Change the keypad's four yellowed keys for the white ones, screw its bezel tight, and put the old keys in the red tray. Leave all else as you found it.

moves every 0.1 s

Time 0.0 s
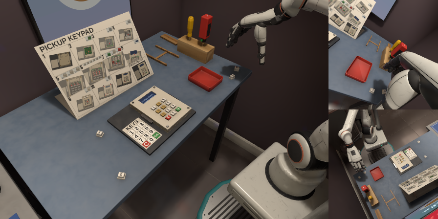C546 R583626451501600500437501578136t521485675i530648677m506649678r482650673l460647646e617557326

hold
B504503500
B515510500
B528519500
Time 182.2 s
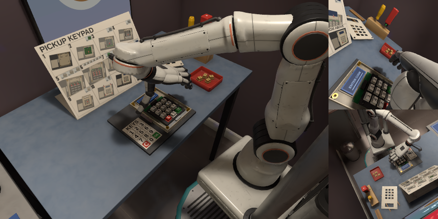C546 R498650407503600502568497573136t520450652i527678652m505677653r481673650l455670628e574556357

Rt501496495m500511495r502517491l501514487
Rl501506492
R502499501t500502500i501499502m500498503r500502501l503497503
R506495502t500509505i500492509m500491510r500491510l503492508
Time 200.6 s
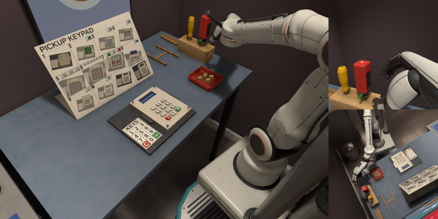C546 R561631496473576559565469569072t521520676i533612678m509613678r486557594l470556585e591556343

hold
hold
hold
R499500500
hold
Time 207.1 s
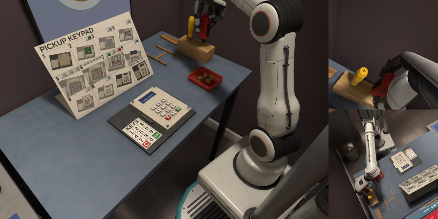C546 R547627510500600500571500570059t521526676i534606678m509606678r486557593l470556585e572564389

Rt500511500i500488500m500488500
Rt500510500i500487500m500488500
Rt500509500i500487500m500488500
Rt500504501i500500499m500501500
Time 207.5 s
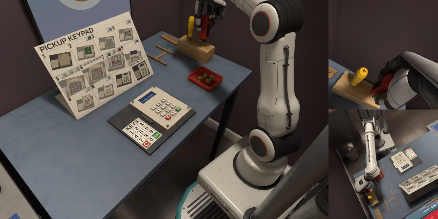C546 R547627510500600500571500571038t521535677i534593679m509595679r486557594l470556585e572564389

Rt501512497i499494497m500495497r500500498l500500498
Rt503527492i498488496m499489495r500500496l500500496
Rt504537486i497480494m499481492r500500496l501500496
R501494499t504536488m499482493r500500496l501501496
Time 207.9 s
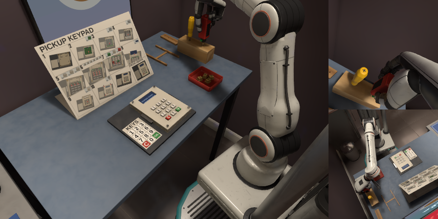C546 R547627510500600500571500571036t521538676i534594678m509595677r486557590l470556581e572564389

R501489499t504537488i497478494m499480493r500500496l501501496
R500486499r500500496
R500484499t504537487r500501496l500501497
R500476499r500501496l500501497
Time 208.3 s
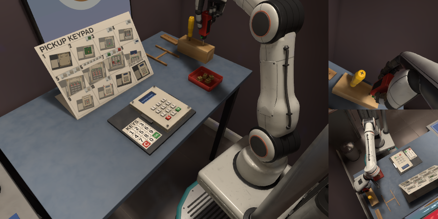C546 R547622510500600500571500570036t521537676i534594678m509594678r486557585l470557576e572564389

R501467499
R501463499r499501497l500501497
R501466500
R500479500r499502498l500501498
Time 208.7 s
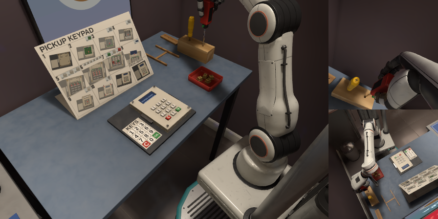C546 R547607510500600501571500570036t521537676i534594678m509594678r486558581l469559573e571565391

R500493499
hold
Rt503538487r500502499
hold
R501498499
R502498499
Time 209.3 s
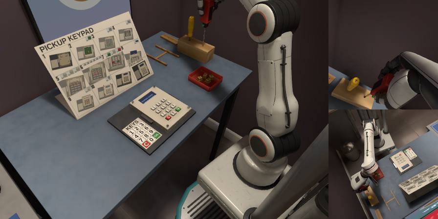C546 R547607510500600500571500570036t521537676i534594678m509594678r486561580l469559572e571565391

R502497498
hold
hold
hold
R497495495
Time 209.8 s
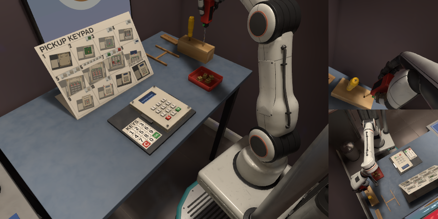C546 R548607510500600500571500570036t521537676i534594678m509594678r486561580l469559572e571565391

R492491488
R484490479
R477493471
R471497464499500500500
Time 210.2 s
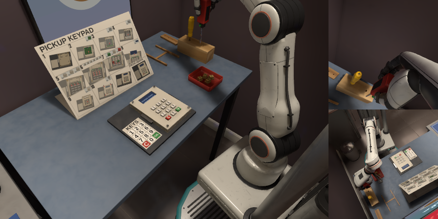C546 R541604502500600501571500570036t521537676i534594678m509594678r486561580l469559572e571563386

R467498459
R465500457
R466501457
R466502458
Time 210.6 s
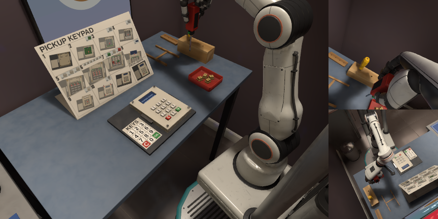C546 R527605484500600501571499570036t521537676i534594678m509594678r486561580l469559572e570560377

R466503457
R466503458498500501500
R466504457
R466505458
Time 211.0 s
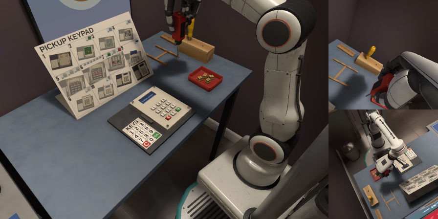C546 R512606466499600501571500570036t521537676i534594678m509594678r486561580l469559572e569559371

R466507457
R466507458
R467508460
R471510464
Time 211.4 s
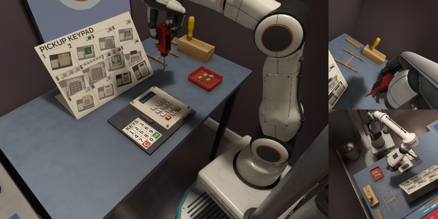C546 R497610447499600501571500570036t521537676i534593678m509594678r486561580l469559572e566559367

R476510469
R484511479
R491511488
R497508495
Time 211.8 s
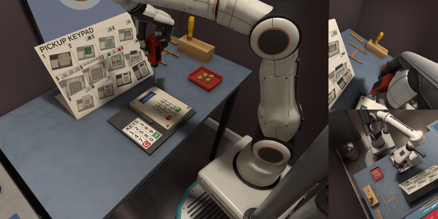C546 R489615437499600500571500570036t521537676i534593678m509594678r486561580l469559572e563560366

R500503498
R502501500499500501500
R502501500
hold
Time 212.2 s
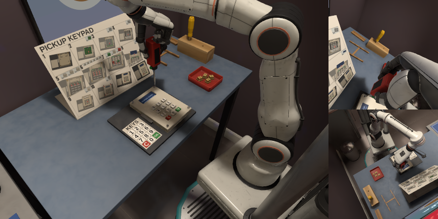C546 R489617437499600499571501570036t521537676i534593678m509594678r486561580l469559572e563560366

hold
hold
R501500501501500501500
R500503502
R500505501
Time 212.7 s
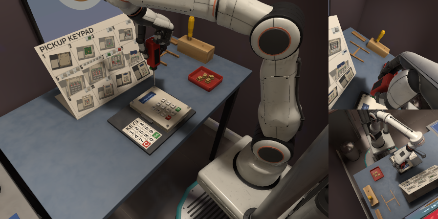C546 R488618437498600500571501570036t521537676i534593678m509594678r486561580l469559572e563560366

R501505500
R502507500
R501510499
R501510499
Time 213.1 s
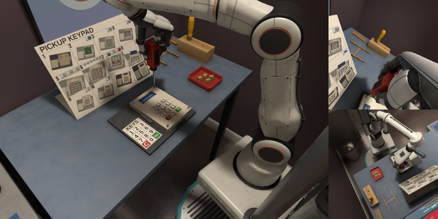C546 R488619438497600501571501570035t521537676i534593678m509594678r486561580l469559572e563559366

R501510499
hold
hold
hold
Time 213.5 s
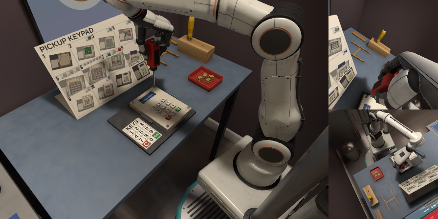C546 R488619438497600501571502570035t521537676i534593678m509594678r486561580l469559572e563559366

R501509499
R501508499
hold
hold
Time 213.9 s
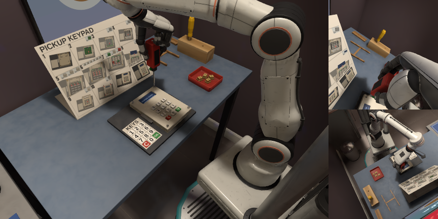C546 R488619438497600501571502570035t521537676i534593678m509594678r486561580l469559572e563560366

hold
R501508499
hold
hold
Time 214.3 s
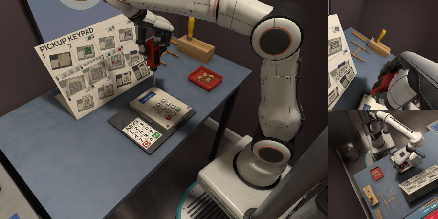C546 R488619438497600501571502570035t521537676i534593678m509594678r486561580l469559572e563559366

R501508499
hold
hold
R501508499
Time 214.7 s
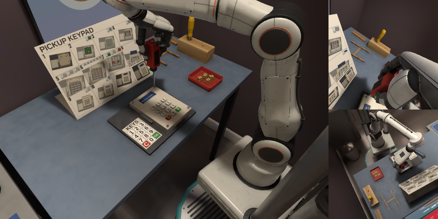C546 R488620438497600501571502570035t521537676i534593678m509594678r486561580l469559572e563559366

hold
hold
R501508499
hold
